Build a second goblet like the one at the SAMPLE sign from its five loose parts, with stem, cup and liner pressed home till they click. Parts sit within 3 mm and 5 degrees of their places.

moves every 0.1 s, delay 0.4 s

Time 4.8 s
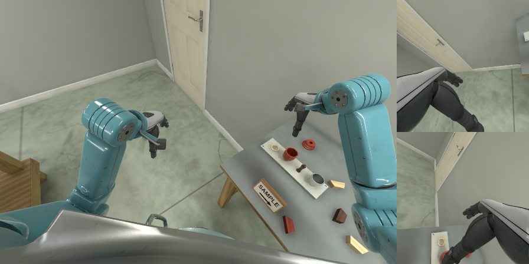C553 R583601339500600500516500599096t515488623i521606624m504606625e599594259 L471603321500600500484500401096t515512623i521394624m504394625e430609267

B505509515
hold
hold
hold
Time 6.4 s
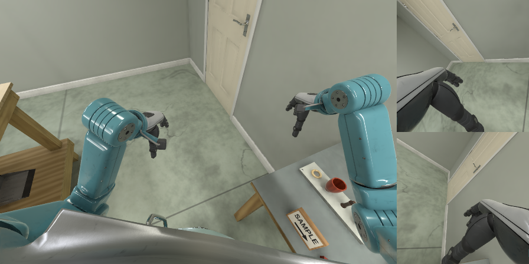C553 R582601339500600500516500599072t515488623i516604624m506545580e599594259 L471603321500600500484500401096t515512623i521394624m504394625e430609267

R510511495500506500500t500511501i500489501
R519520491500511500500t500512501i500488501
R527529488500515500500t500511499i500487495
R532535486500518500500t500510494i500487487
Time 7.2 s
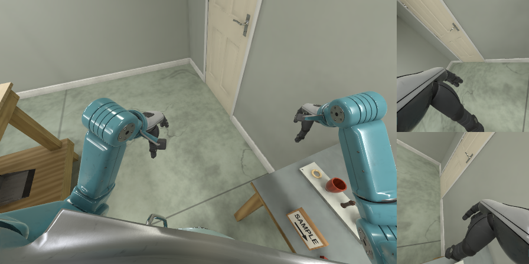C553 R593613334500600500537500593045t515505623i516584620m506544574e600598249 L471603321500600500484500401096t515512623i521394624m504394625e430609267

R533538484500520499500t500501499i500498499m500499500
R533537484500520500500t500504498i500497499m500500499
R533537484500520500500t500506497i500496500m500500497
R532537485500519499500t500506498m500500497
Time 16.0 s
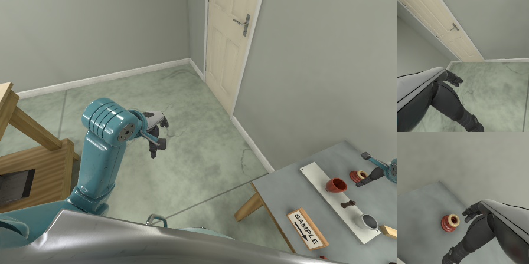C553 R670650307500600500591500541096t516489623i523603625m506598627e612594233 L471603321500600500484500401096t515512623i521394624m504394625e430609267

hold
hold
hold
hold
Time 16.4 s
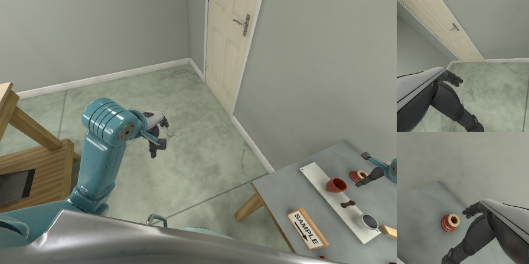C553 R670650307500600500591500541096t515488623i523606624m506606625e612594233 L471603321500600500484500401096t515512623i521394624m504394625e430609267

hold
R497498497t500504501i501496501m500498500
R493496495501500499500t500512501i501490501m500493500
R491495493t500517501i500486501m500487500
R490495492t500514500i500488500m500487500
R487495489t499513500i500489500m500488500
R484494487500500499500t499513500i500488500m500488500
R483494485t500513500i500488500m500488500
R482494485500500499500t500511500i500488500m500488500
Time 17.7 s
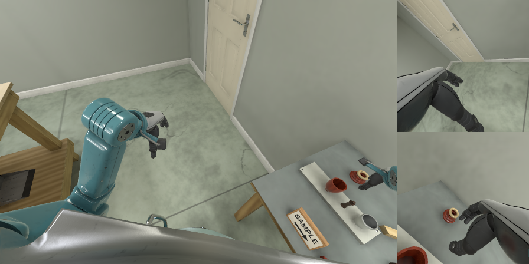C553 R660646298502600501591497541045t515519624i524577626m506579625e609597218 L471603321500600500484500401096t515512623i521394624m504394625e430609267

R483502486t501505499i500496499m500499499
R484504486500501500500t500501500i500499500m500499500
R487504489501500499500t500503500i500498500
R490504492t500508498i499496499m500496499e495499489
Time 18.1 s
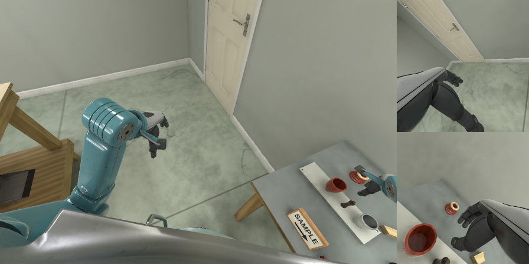C553 R652645291504600501591496541034t515522624i524570626m506571625e606599210 L471603321500600500484500401096t515512623i521394624m504394625e430609267

R493504493500500500500t500501500i500499500m500499500
R494504494t500498501i500502501
Ri501503501m500502501
R498501499i500502500
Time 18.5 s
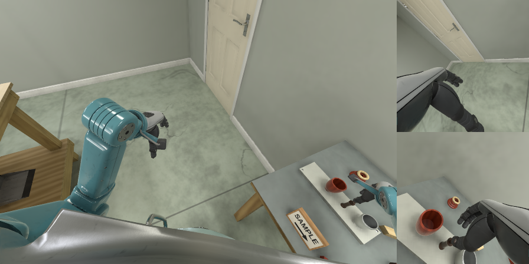C553 R647646287505600502591495541030t515525624i524568625m506570625e602600204 L471603321500600500484500401096t515512623i521394624m504394625e430609267

hold
R500500500
R500501500
R500508500
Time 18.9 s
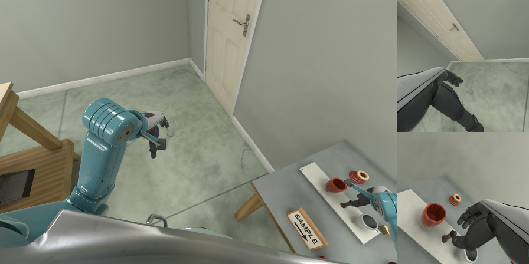C553 R645648285505600502591495541030t515524624i524569626m506569625e601600202 L471603321500600500484500401096t515512623i521394624m504394625e430609267

R500516500
R500520499
R500520499
R500517500
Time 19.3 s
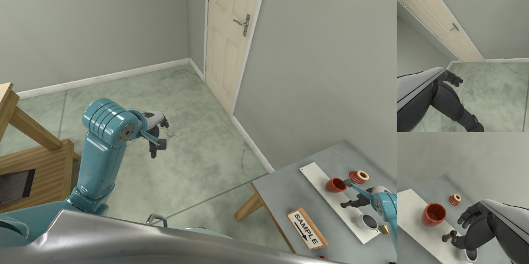C553 R644649285504600502591495541031t515524625i524569625m506569625e601600202 L471603321500600500484500401096t515512623i521394624m504394625e430609267

R500512500
R500506500
hold
hold
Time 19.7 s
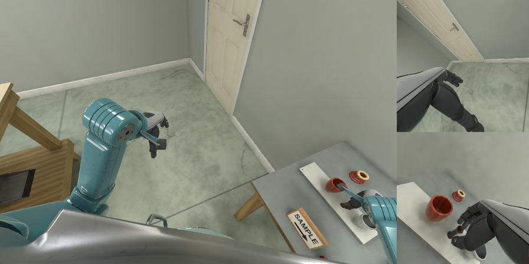C553 R644657284504600502591495541031t515524625i524569625m506569625e598602203 L471603321500600500484500401096t515512623i521394624m504394625e430609267

hold
Rt500506500i500495500m500495500
hold
Rt500506500i500495500m500495500
Rt500505500i500495500m500495500
Rt500505500i500495500m500495500
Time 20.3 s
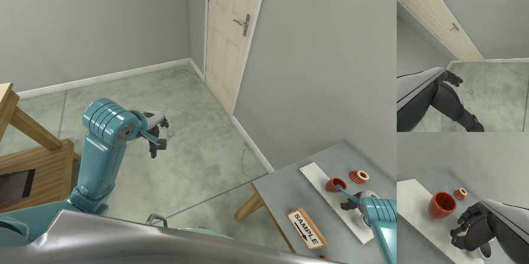C553 R644659284504600502591495541030t515524625i524569625m506569625e598602204 L471603321500600500484500401096t515512623i521394624m504394625e430609267

Rt500505500i500495500m500495500
Rt500505500i500495500m500495500
Rt500505500i500495500m500495500
Rt500501500i500499500m500495500
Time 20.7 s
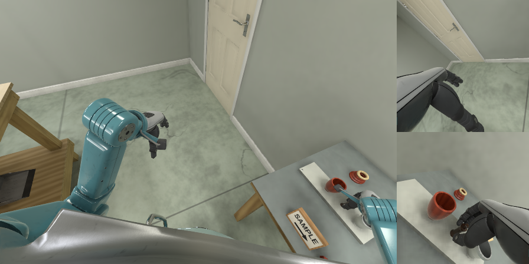C553 R644659284504600502591495541016t515532625i524562626m506562625e598602204 L471603321500600500484500401096t515512623i521394624m504394625e430609267

Rt500500499m500495499
Rt500506498i499496499m500499499
Rt501511497i499494498m500499498
Rt501512497i499494498m500498499
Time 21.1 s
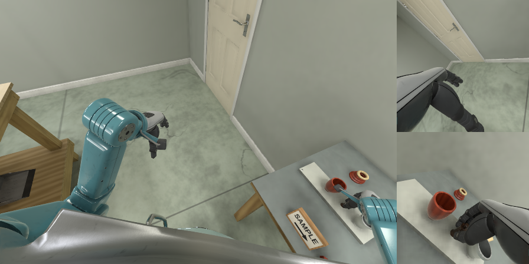C553 R644659284505600502591495541007t515535625i524558626m506556626e598602204 L471603321500600500484500401096t515512623i521394624m504394625e430609267

Ri499494498m500497498
R501494500i499493498
R501483501m500496498
R507472505
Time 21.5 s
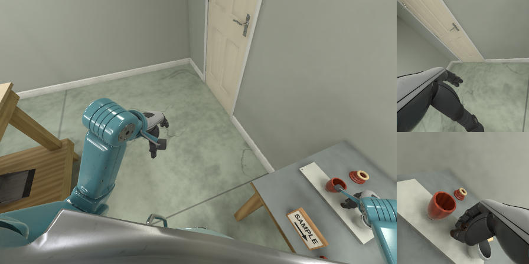C553 R644659284504600502591495541006t515537625i524558626m506556625e598602204 L471603321500600500484500401096t515512623i521394624m504394625e430609267

R515463511e520490508
R525466520e525489519
R534478529e525490531
R540492534
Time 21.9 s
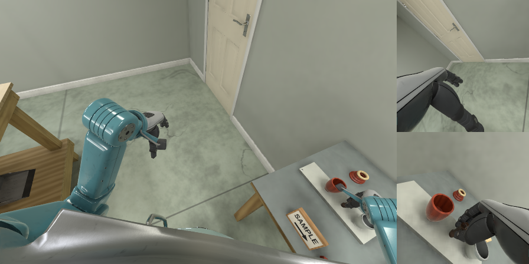C553 R645654285505600502591495541005t515537625i525558626m506555625e600601204 L471603321500600500484500401096t515512623i521394624m504394625e430609267

R542502536t502511497
R540508536t502512496i498492497
R538512534t502513496m499496498
R532512529i498491497
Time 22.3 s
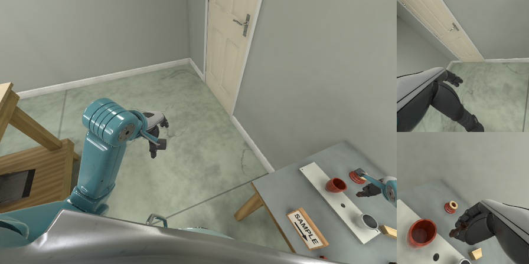C553 R657642295504600502591495541005t515537625i525558626m507555625e610597216 L471603321500600500484500401096t515512623i521394624m504394625e430609267

R523510522
R513507513
R505503505
R501502501500499499500
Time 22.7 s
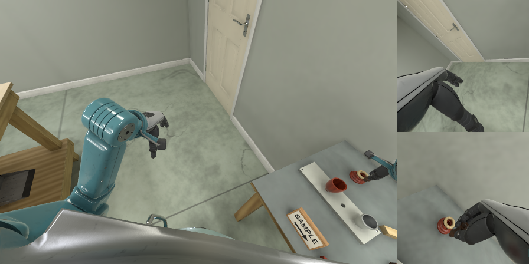C553 R673646309504600502591496541004t515538625i525558626m506555624e614592237 L471603321500600500484500401096t515512623i521394624m504394625e430609267

R500501501
Rt503511496i497490496m500498500
hold
hold
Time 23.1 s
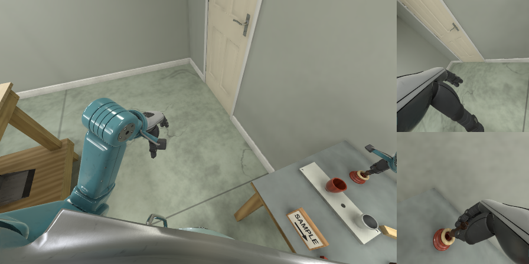C553 R679648314504600502591495541003t515538624i525558626m506554624e614590243 L471603321500600500484500401096t515512623i521394624m504394625e430609267

R499505499500500501500
R499509499499500502500
R500511500
R500511500499500501500
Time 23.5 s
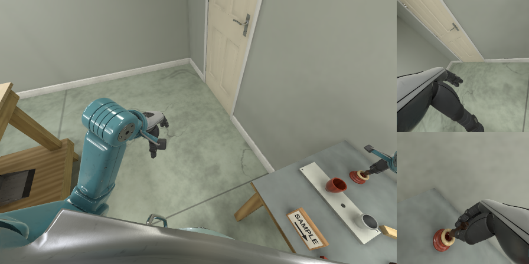C553 R679648314505600502591495541003t515538624i525558626m506554625e614590243 L471603321500600500484500401096t515512623i521394624m504394625e430609267

R500510500
R500508500
R500505500
hold
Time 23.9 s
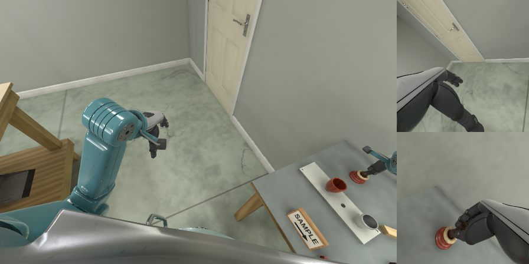C553 R678652314503600501591497541003t515538624i525558626m506554625e613590245 L471603321500600500484500401096t515512623i521394624m504394625e430609267

hold
R500501500t503509497i498492497m500499499
R500502500t501503499i499497499m500499500
Rt500499500i500501500m500501500
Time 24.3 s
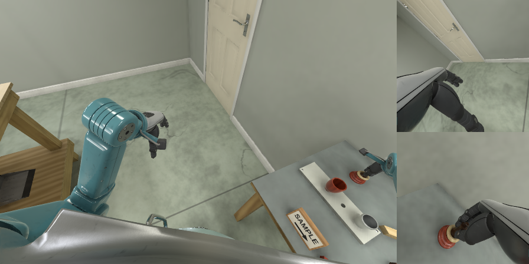C553 R678655314502600500591498541003t515538624i525558626m506553625e613589246 L471603321500600500484500401096t515512623i521394624m504394625e430609267

R500499500t500499500i500501500m500502500
R500493500t500499500i500502500m500503500
R501484500t500498500i500502500m500503501
R501474500500500501500t500495500i500505500m500507501
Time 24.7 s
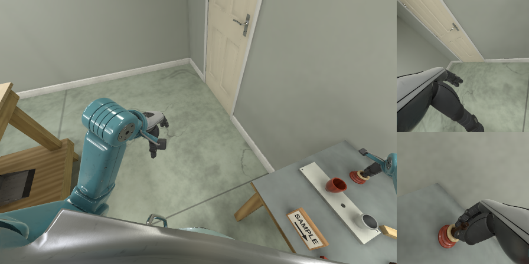C553 R678655314502600500591498541004t515537624i525558626m506553624e613589246 L471603321500600500484500401096t515512623i521394624m504394625e430609267

R503468501t500490500i499510500m500513501
R510473504500500501500t500490500i499508499
R516484507499500502500m501507500
R514498506
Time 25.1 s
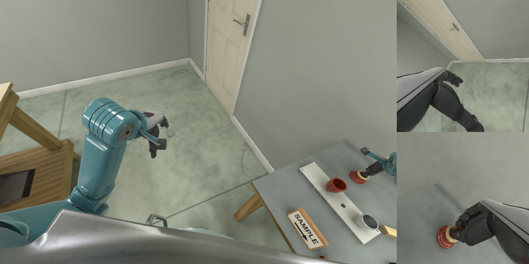C553 R678651314502600500591498542009t515535624i525561626m506557625e614589244 L471603321500600500484500401096t515512623i521394624m504394625e430609267

R507509504t501499500
R502514501
R500514500
R500514500
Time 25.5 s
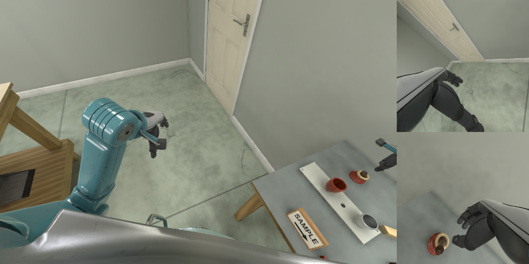C553 R683641316500600500591500541029t514525624i524570625m506569625e617584248 L471603321500600500484500401096t515512623i521394624m504394625e430609267

R500512500i500499500
R500507500
R500501500
R500490500
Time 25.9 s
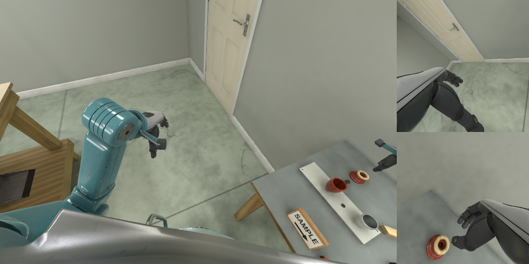C553 R684647316500600500591500542030t515524624i524570625m507569625e616583252 L471603321500600500484500401096t515512623i521394624m504394625e430609267

R500482500
R500486500
hold
hold
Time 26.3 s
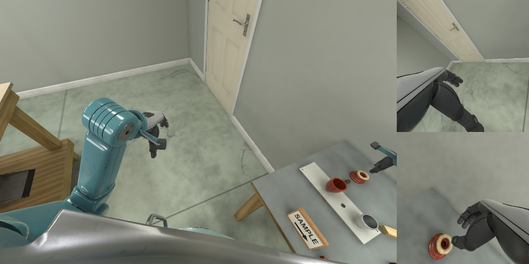C553 R684649316500600500591500542030t515524624i524569625m507569625e616583252 L471603321500600500484500401096t515512623i521394624m504394625e430609267

hold
R500499500
hold
R500503500
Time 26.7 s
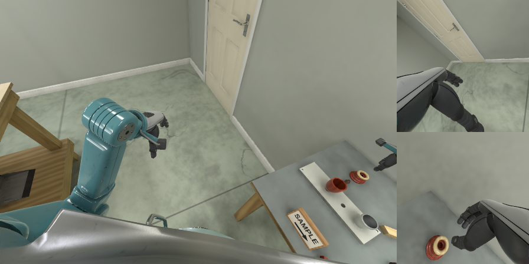C553 R684644316500600500591500542030t515524624i524569625m507569625e616584250 L471603321500600500484500401096t515512623i521394624m504394625e430609267

R500508500
R500510500
R500510500
R500510500
R500510500
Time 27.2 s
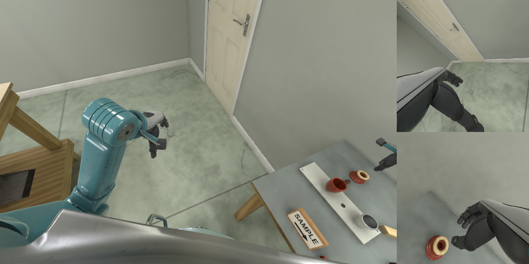C553 R684645316500600500591500541030t515524624i524569625m507569625e616584251 L471603321500600500484500401096t515512623i521394624m504394625e430609267

hold
R500500500
R500488501
R500479500
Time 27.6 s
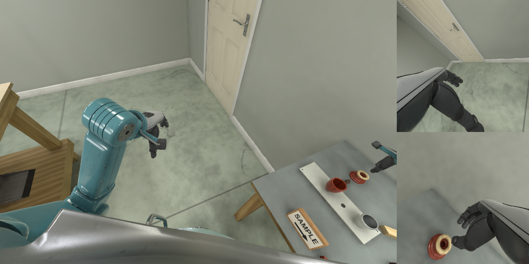C553 R684649316500600500591500541030t515524624i524569625m507569625e615583253 L471603321500600500484500401096t515512623i521394624m504394625e430609267

R500484500
hold
hold
hold
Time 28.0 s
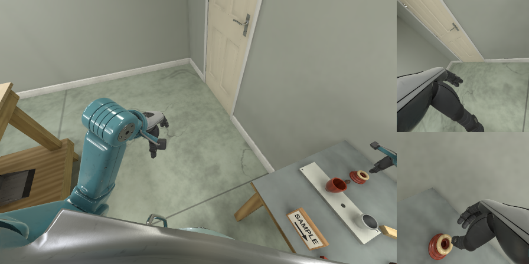C553 R684647316500600500591500542030t515524624i524569625m507569625e616584251 L471603321500600500484500401096t515512623i521394624m504394625e430609267

R500499499
hold
R500503500
R500508501
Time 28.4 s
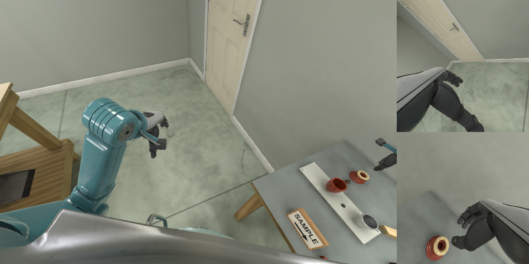C553 R684644316500600500591500542030t515524624i524569625m507569625e616583250 L471603321500600500484500401096t515512623i521394624m504394625e430609267

R500512500
R500512500
R500512500
R500511500
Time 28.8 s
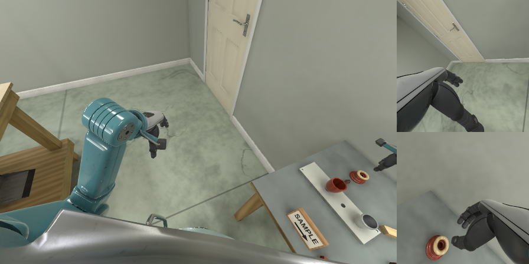C553 R684646316500600500591500541030t515524624i524569625m507569625e616583251 L471603321500600500484500401096t515512623i521394624m504394625e430609267

hold
R500499501
R500487500
R500477500
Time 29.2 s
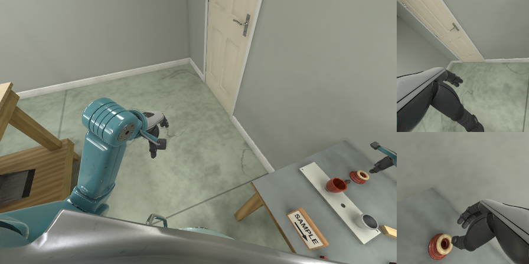C553 R684651316500600499591500542030t515524624i524569625m507569625e615583254 L471603321500600500484500401096t515512623i521394624m504394625e430609267

R500481500
hold
hold
hold
